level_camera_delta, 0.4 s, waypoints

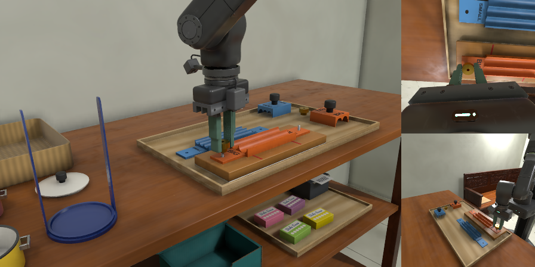R 33 255 661, 0 100 0, 70 0 72, 27. Camera 322, -1 33 94, 100 4 0

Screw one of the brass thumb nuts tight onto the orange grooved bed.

R500509500500513500473
